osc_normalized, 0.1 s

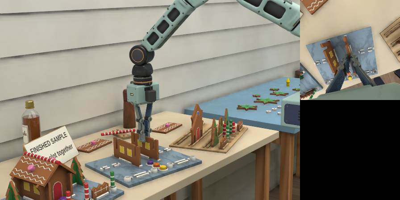R 564 211 85, 0 0 -100, -22 -98 0, 6. Base. Camera -417 1389 549, 61 -76 -22, -78 -62 -3

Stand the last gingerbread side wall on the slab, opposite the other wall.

[0.002, 0.000, -0.020, 0.000, 0.000, 0.000, 0.94, 0.000, 0.000, 0.000]
